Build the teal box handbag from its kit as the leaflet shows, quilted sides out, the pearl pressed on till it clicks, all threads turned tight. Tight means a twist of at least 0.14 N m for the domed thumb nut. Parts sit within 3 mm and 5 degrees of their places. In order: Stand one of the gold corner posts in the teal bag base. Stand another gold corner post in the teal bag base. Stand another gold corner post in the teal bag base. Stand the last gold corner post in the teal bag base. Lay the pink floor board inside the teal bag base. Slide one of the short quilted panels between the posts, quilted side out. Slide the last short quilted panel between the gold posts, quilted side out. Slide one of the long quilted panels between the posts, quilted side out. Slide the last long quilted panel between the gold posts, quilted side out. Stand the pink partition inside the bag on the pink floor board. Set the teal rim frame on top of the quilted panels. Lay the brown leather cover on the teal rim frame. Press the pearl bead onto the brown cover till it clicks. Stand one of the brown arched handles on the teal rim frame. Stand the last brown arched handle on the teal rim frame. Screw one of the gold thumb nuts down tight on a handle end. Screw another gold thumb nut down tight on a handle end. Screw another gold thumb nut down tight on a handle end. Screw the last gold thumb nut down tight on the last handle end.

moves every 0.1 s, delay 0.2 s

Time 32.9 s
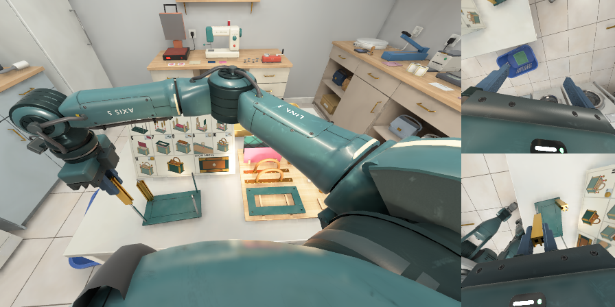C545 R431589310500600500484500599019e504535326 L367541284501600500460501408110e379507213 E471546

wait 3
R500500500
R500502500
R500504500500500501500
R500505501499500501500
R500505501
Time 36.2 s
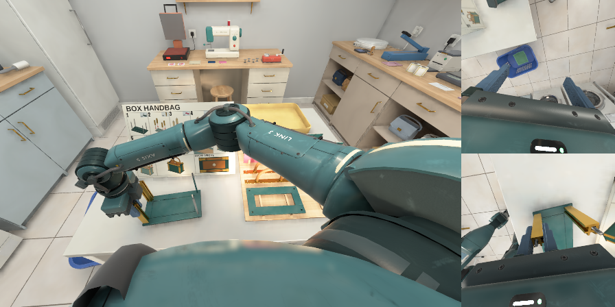C545 R431622310499600499485501599019e504552324 L367541284501600500460501408110e379507213 E471546

hold
R500501500500500500513
hold
hold
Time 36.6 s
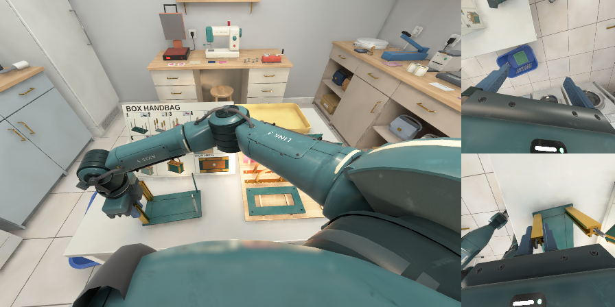C545 R431622310499600499485501599019e504553324 L367541284501600500460501408110e379507213 E471546

hold
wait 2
R500496500
R500490500
R500478500
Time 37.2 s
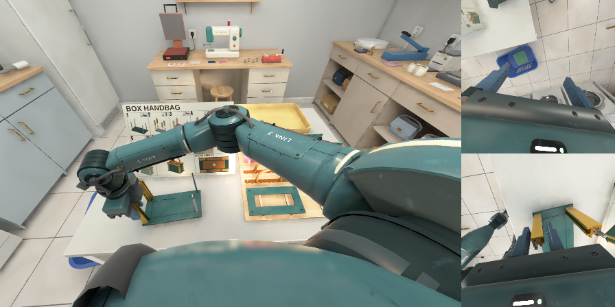C545 R431622310499600499485501599032e504553324 L367541284501600500460501408110e379507213 E471546

R500468500
R500464501
R502468501500500500504
R508479504
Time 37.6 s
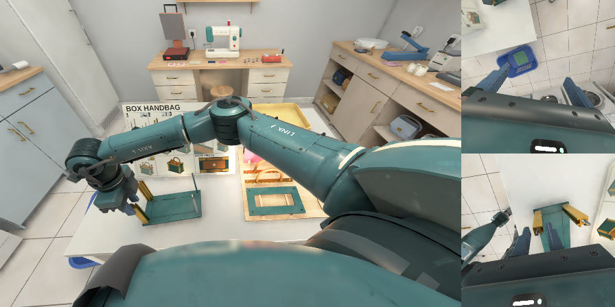C545 R431612309499600499485501599032e504549325 L367541284501600500460501408110e379507213 E471546

R515490507500501500500
R528496514500503499500
R539499519500504499500
R548501523500504500500
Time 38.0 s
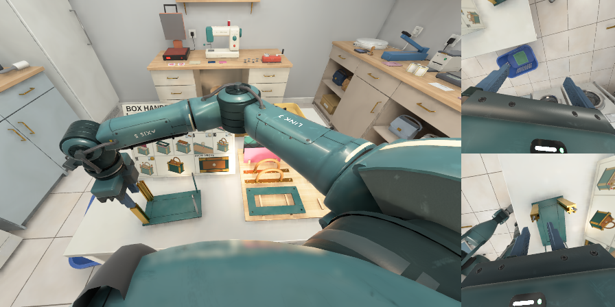C545 R436604312499600500485500599036e508543329 L367541284501600500460501408110e379507213 E471546

R552501525499504500500
R554500526499504499500
R555500526500504499500
R555500526500504499500
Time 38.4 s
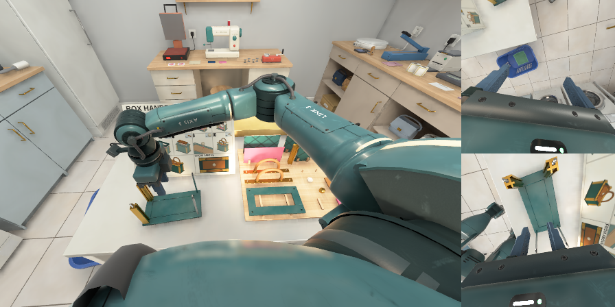C545 R456604322499600499492501600036e527543338 L367540284501600501460501408110e379507213 E471546

R555500526500504499500
R555500526499504499500
R555500526499504499500e557495495
R554501526500505500500e554494491
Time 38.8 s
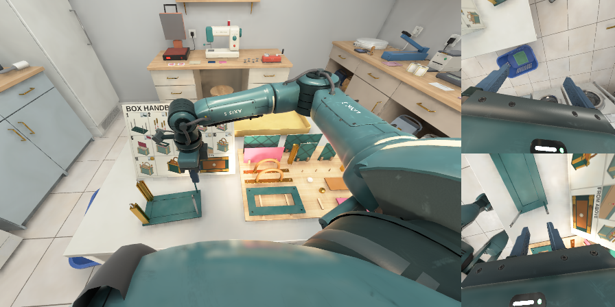C545 R479604333499600500497500600036e551542342 L367541284501600500460501408110e379507213 E471546

R554501526500505500500
R554500526500504499500
R554499526500504499500
R555500526500504499500
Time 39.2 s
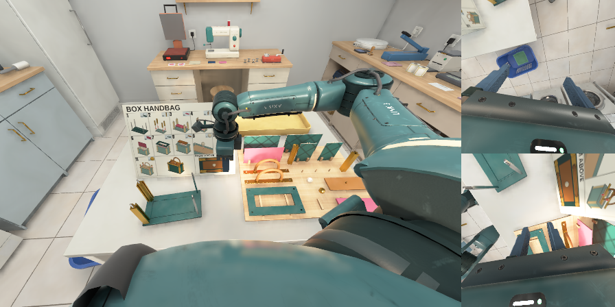C546 R495607344499600499504501600036e568543338 L360543284501600500461501408110e372509212 E471546

R555500526500504499500
R554500526500504500500
R554500526500505500500
R554501526500505499500
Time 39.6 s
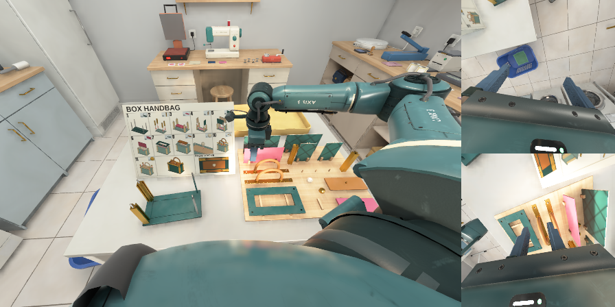C546 R519607355500600499509501600036e586542329 L360543284501600501461501408110e372509212 E471546

R554501526500504499500
R554500526500504499500
R553499526501504500500
R548500523501504500500
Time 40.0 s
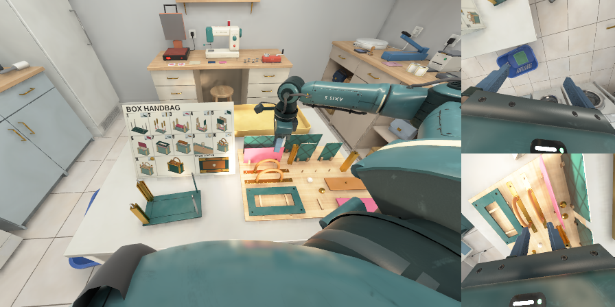C546 R542607366500600499516501599036e598541320 L360543284501600501461501408110e372509212 E471546

R541502519500504499500
R529508514
R517513509
R507515504
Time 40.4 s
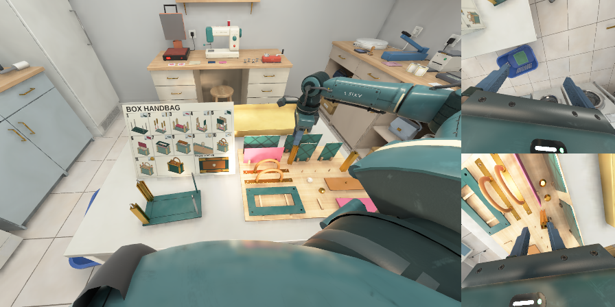C546 R561607375500600499522501598036e603540315 L360543284501600501461501408110e372509212 E471546

R502512501
R501507500
hold
hold
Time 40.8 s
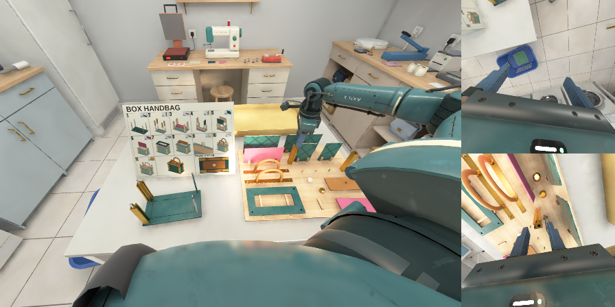C546 R564613377500600499522501598036e603541315 L360543284501600500461501408110e372509212 E471546

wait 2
R499503499501501500500
R499507499501501501500
R500514499
R501520500
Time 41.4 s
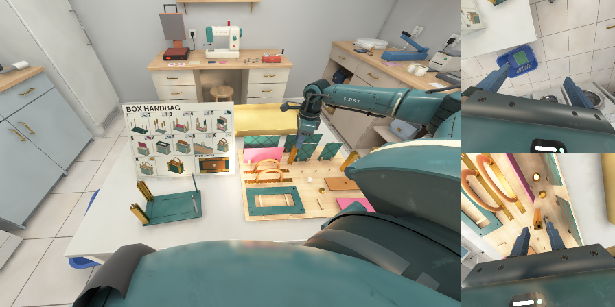C546 R564614376500600500522500598036e603541315 L360543284501600500461501408110e372509212 E471546

R500524500e497501504
R500523500e496501504
R500516500e496501505
R500510499e498501502
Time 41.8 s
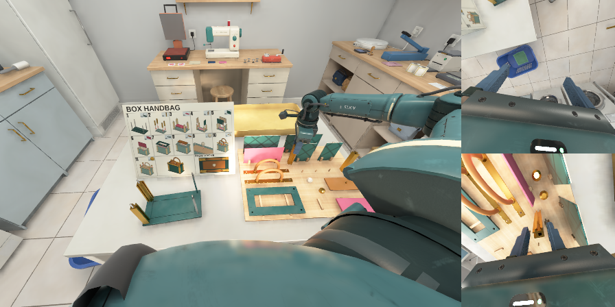C546 R564622376499600500522500597036e602542316 L360543284501600500461501408110e372509212 E471546

hold
R500501500
hold
R500500500500500500464
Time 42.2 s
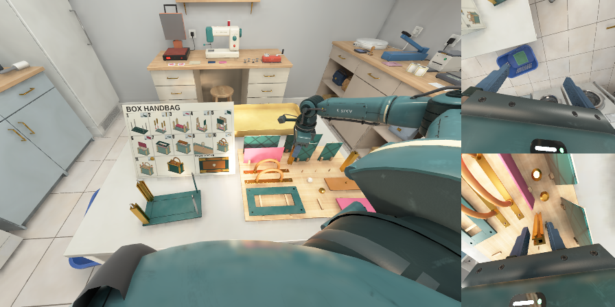C546 R564626376499600500522500597036e601543317 L360543284501600500461501408110e372509212 E471546

hold
hold
hold
hold
hold
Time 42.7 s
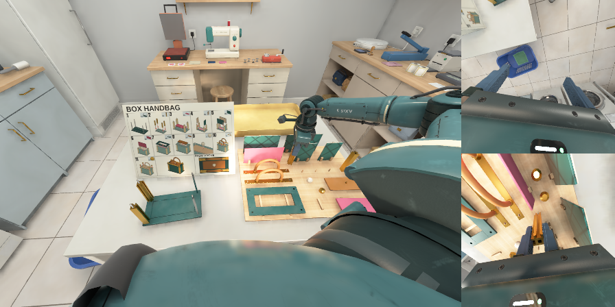C546 R564626376499600500522500597019e601543317 L360543284501600500461501408110e372509212 E471546

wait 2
R500497500
R500492500
R500480501
R499469500
R495459498
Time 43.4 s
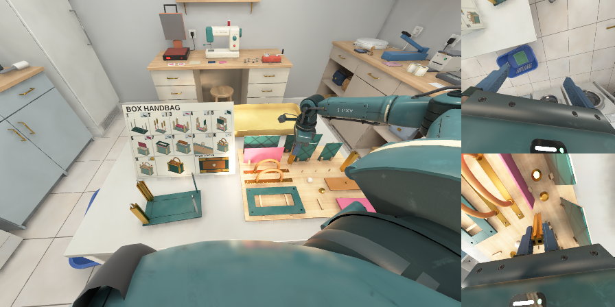C546 R564625376499600500522500597019e601542317 L360543284501600500461501408110e372509212 E471546

R489455495500499500500
R477453491500497500500
R464455487500496500500
R452461482499495500500
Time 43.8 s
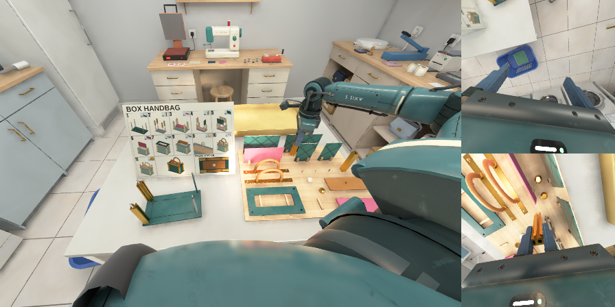C546 R562609375499600501522499598019e604540314 L360543284501600500461501408110e372509212 E471546

R444469478499494500500
R441481477500493500500
R441491476500493500500e474496523
R441498476499494500500e469496525
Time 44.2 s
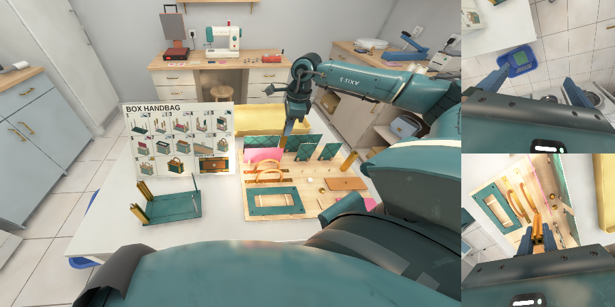C546 R543592368500600501515500599019e600538318 L360543284501600500461501408110e372509212 E471546

R441500476499494500500e466496525
R441501476500493500500e462499525
R441499477500493500500e457497524
R441499477500493501500
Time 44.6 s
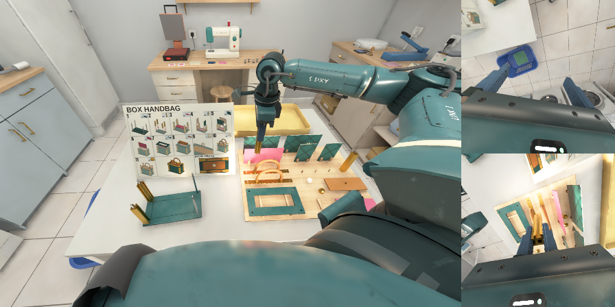C546 R518591358500600500505500600019e587537329 L360544284501600500461501408110e372509212 E471546

R441500477500494501500
R440500476500494500500
R441500476500493500500
R446500478500494501500
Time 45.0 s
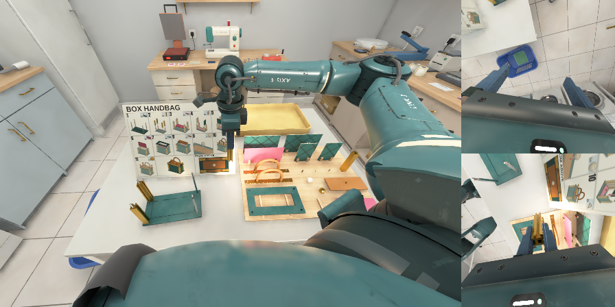C546 R493590348500600500495500600019e568536338 L360543284501600500461501408110e372509212 E471546

R454500481500495501500
R466500487500496500500
R478500492500497500500
R490501496
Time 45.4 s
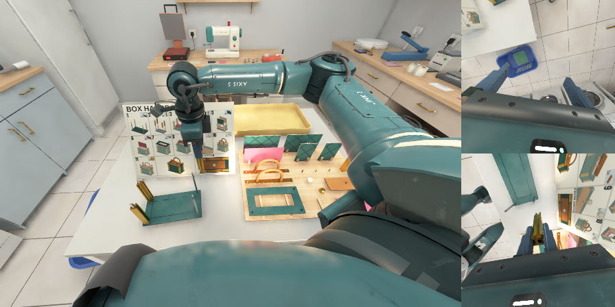C546 R470590339500600500487500599019e545536342 L360543284501600500461501408110e372509212 E471546

R497502499
R500502500
hold
hold
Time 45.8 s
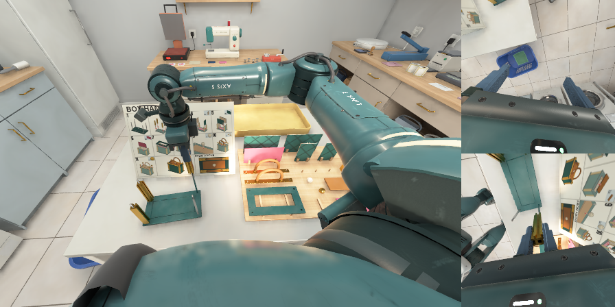C546 R464591336500600500484500599019e539537342 L360543284501600500461501408110e372509212 E471546

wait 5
R500501501
R500502501
R500504501500500501500e501499500
R499505501e501499500
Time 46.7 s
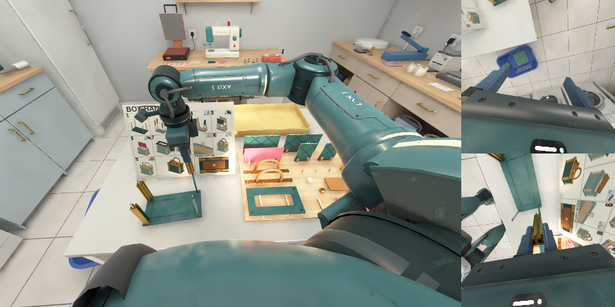C546 R464591336500600500484500599019e539537342 L360543284501600500461501408110e372509212 E471546

R500505501
R500505500
R500505500
R500505500
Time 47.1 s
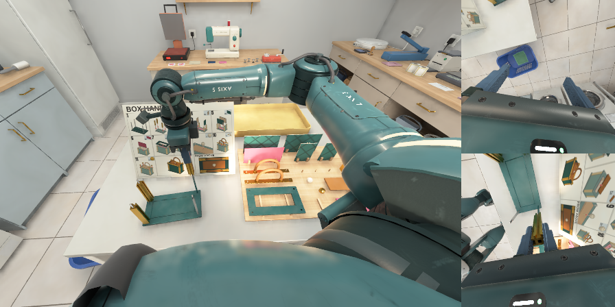C546 R464593337499600500484500599019e539537342 L360543284501600500461501408110e372509212 E471546

R500505500
R500504500
R500503500
hold
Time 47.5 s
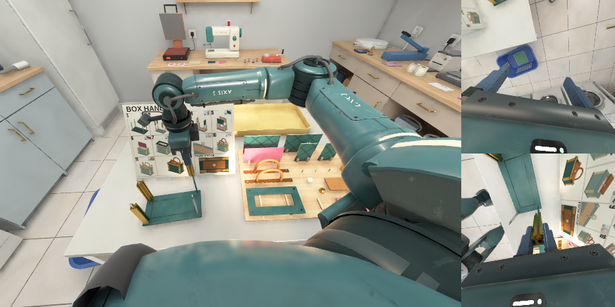C546 R464595337499600500484500599019e539538342 L360543284501600500461501408110e372509212 E471546

hold
hold
R500502500
R500506500
R500513500
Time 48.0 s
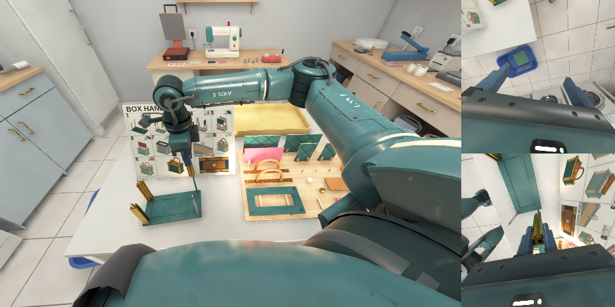C546 R464596337499600500484500599019e539538342 L360543284501600500461501408110e372509212 E471546

R500520500
R500524499
R500526499500499500500
R500526500
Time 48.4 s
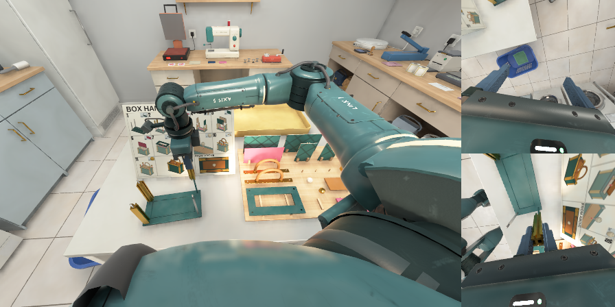C546 R464601337499600500484500599019e539541342 L360543284501600500461501408110e372509212 E471546

R500526500
R500526500
R500526500
R500524499
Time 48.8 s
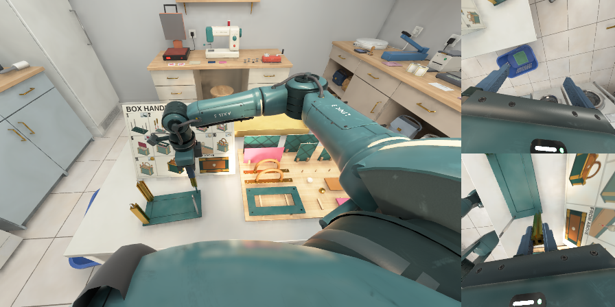C546 R464612337500600500483500599019e538546341 L360543284501600500461501408110e372509212 E471546

R500521500
R501515500
R500509500
hold
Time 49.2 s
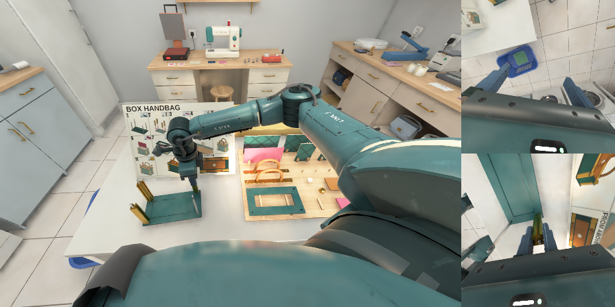C546 R464623337500600500483500599019e538552341 L360543284501600500461501408110e372509212 E471546

hold
hold
R500501500500500500513
hold
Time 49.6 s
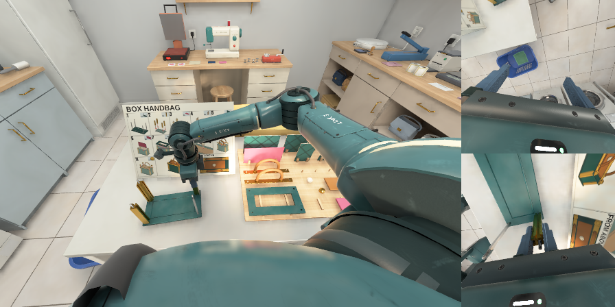C546 R464625337500600500483500599019e537553340 L360543284501600500461501408110e372509212 E471546

hold
hold
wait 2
R500496500
R500490500
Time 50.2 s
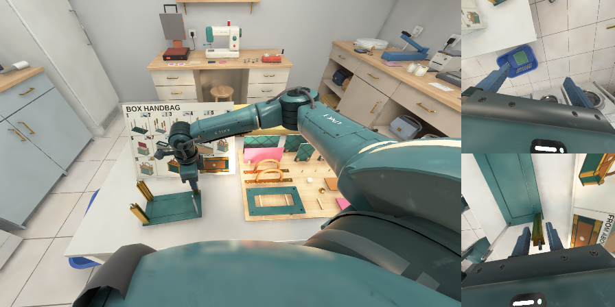C546 R464625337500600500483500599032e537553340 L360543284501600500461501408110e372509212 E471546

R500477500
R500468500
R501466500
R502472500499500500504
